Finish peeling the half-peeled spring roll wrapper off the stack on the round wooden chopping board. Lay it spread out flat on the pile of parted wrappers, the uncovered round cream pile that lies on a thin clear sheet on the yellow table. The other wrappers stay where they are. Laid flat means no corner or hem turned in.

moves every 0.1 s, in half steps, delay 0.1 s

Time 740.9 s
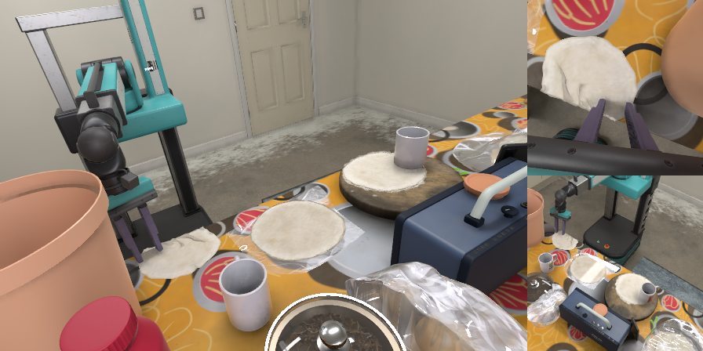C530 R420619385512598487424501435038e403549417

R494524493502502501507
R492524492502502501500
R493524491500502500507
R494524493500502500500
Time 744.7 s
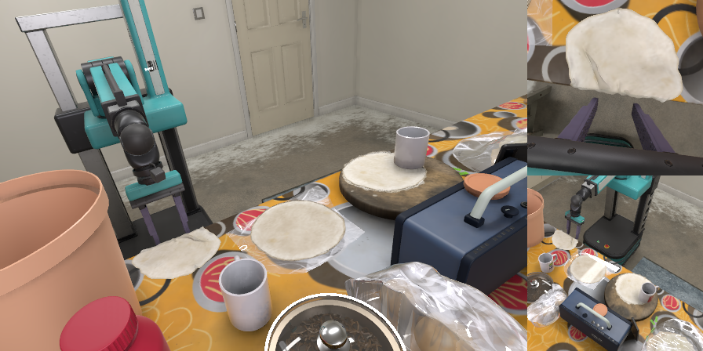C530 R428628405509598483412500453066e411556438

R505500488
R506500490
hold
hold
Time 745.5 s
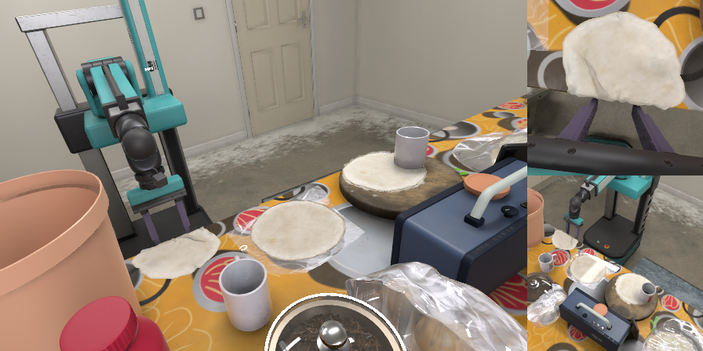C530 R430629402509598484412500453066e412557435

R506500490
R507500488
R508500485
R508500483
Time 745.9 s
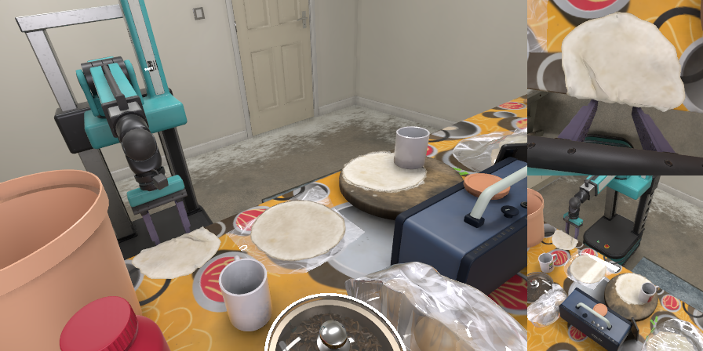C530 R430629402508599485411500454066e413556434

hold
hold
R510502483493500498505
R509506481
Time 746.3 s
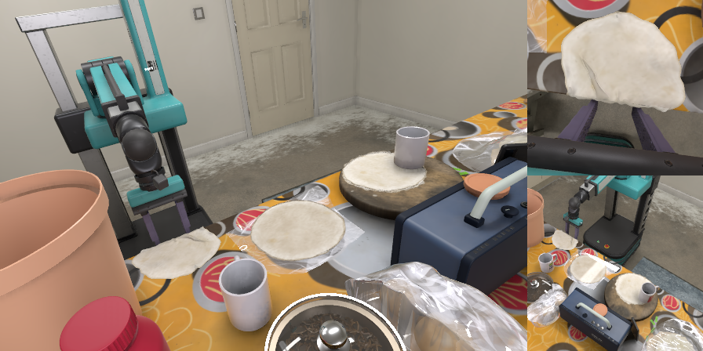C530 R430629402507599486411500454066e413556433

R511512480495500497510
R511516480
R511516478493500496504
R511516478493500496500
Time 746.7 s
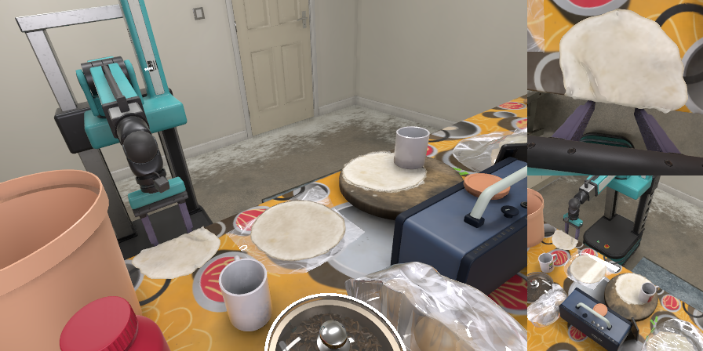C530 R430631402507599486411500454079e413558432

R511516478493500496505
R511518478
R511520478493500498506
R511520478
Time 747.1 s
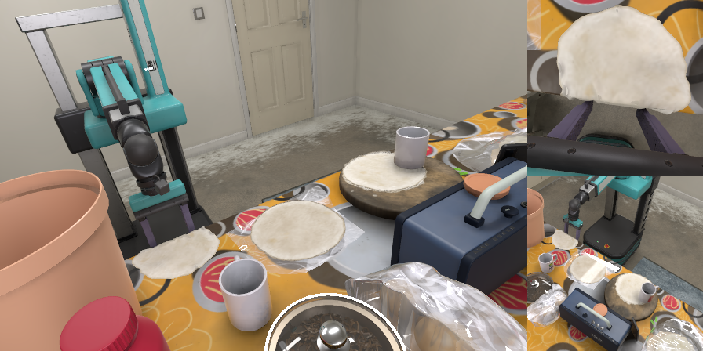C530 R430632402508599486411500454083e413559433

R512516478
hold
hold
R511510478
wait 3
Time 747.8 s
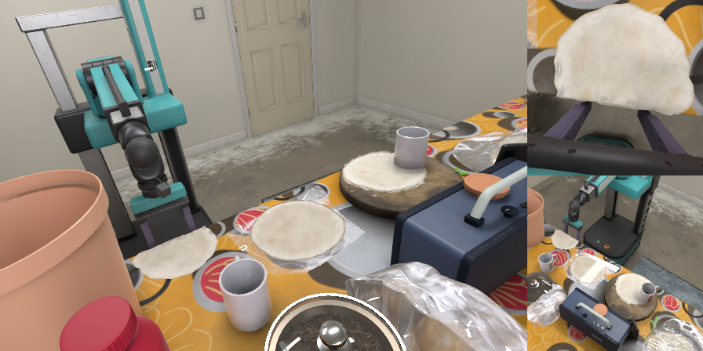C530 R430634402507599486411500453088e413561433

R508510483
R506510490
R503510495
R499508502
R496506507
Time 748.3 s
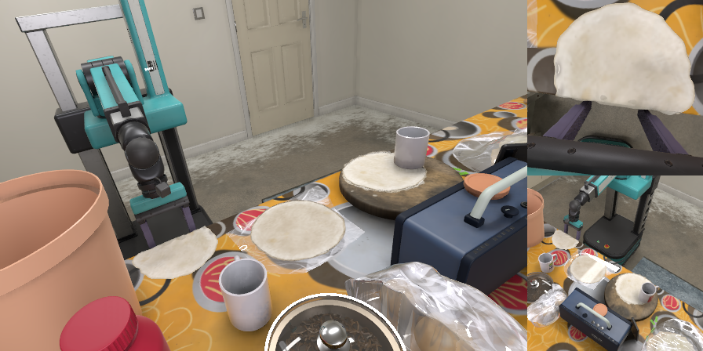C530 R430635402508598484412500453089e413561434

R493502512
R494500510
hold
hold
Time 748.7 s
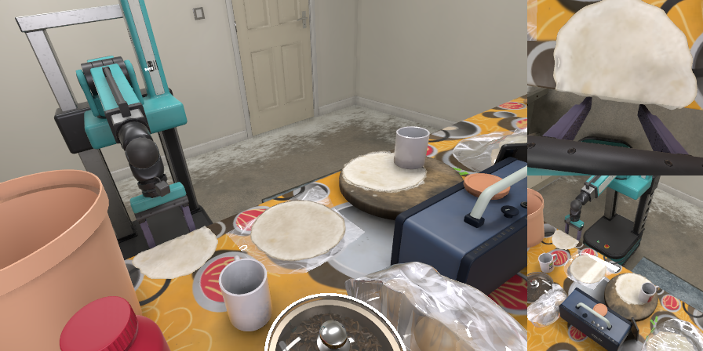C530 R429635403509598483411500454089e411562437

hold
R500484500
R500468500
R500452500
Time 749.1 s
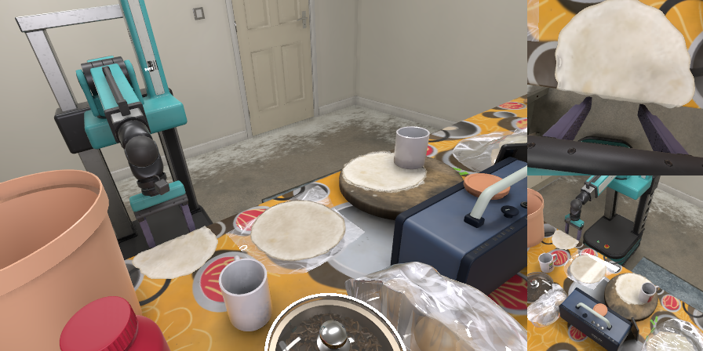C530 R429633403508598483411500454089e411561437

R500444500
R499440502
R499440502
R500444500
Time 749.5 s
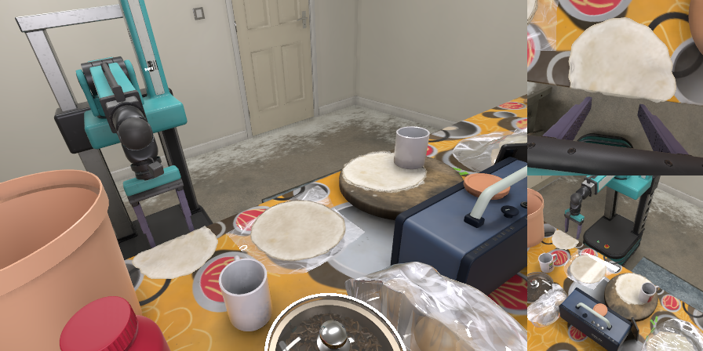C530 R429622404509598483411500454089e411552437

R501448498
R507458488
R514470477502500501516
R524484466512500505500
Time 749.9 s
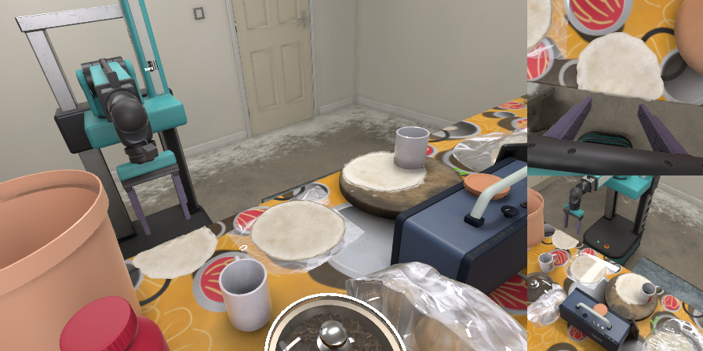C530 R429611402508598483411500454089e411543437

R530490460522500511520
R532498458524500512500
R529506463519500509500
R518514476512500505500
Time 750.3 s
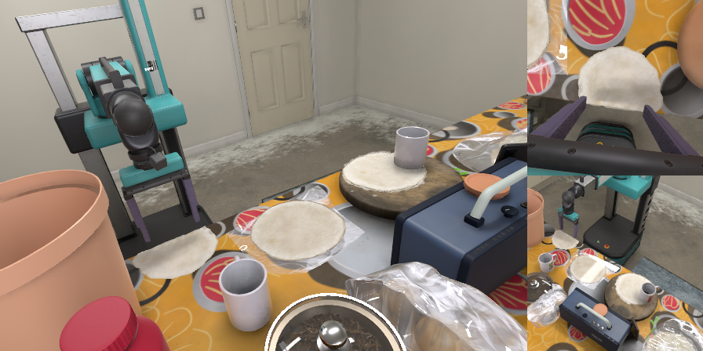C530 R435610395503600495411500454109e421540421

R508522492504500501504
R500528500500500500500
R498528501
R500526500
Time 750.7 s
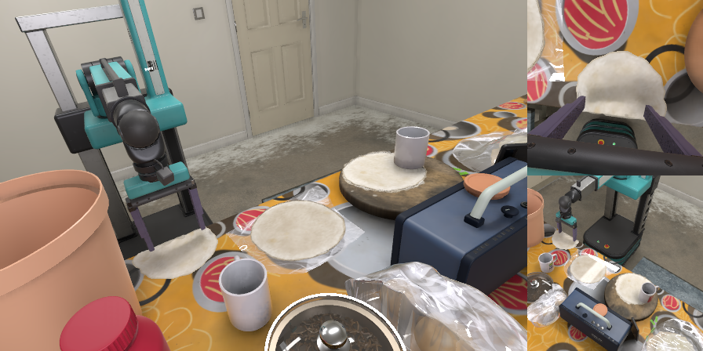C530 R437615392500600500411500454113e425543414

R500522500
R500514500
hold
hold
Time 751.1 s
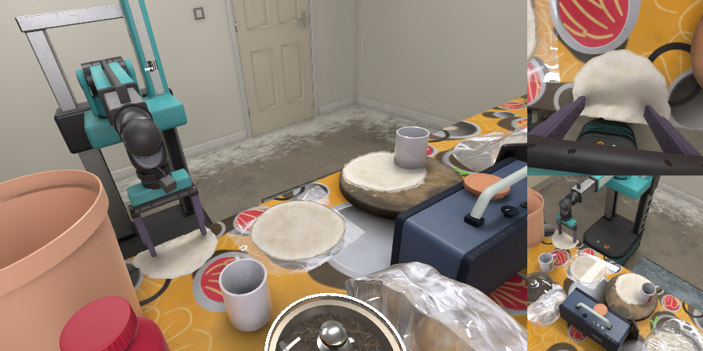C530 R437619392500600500411500454113e425547414

hold
R500504500
R500510500
R500514500
R500514500
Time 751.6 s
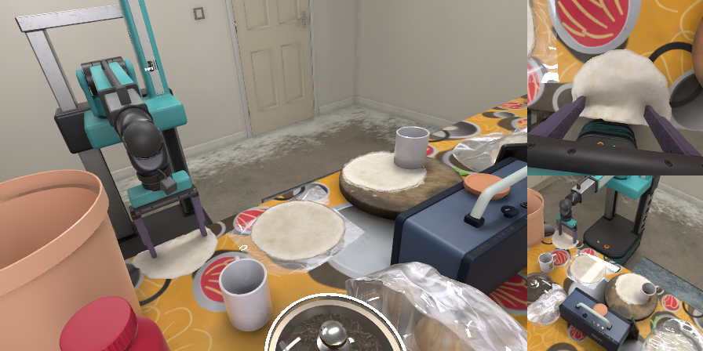C530 R437620392500600500411500454113e425548414

R500518500
R500522500502500499503
R500524500502500499503
R500524500502500499503
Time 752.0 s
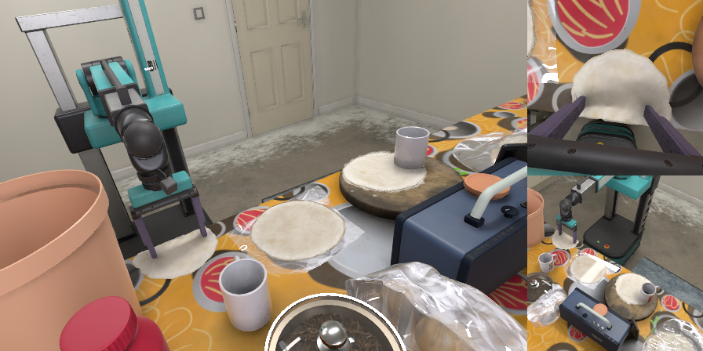C530 R437620392500600500411500454113e425548414

R500524500502500499503
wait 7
R500526500
R501528502
R499528504
R496530507500500500504
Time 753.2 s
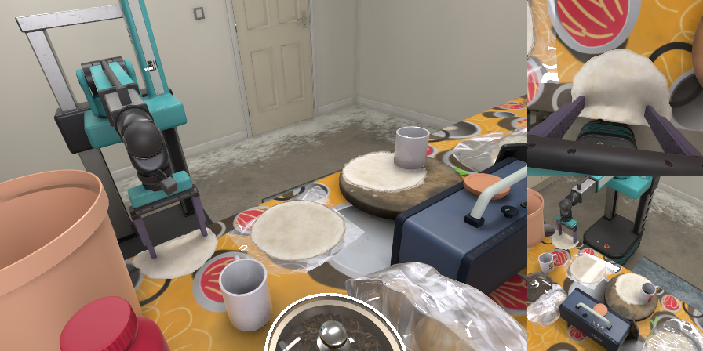C530 R437620392500600500411500454115e425548414

R495530512
R494530514502500501505
R492530515
R492530515502500501504
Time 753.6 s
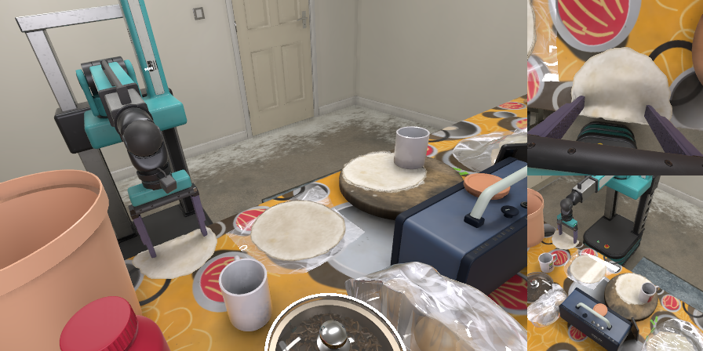C530 R436620393501600499411500454119e424548416

R492530517
R490530517504500501503
R490530517
R490530517
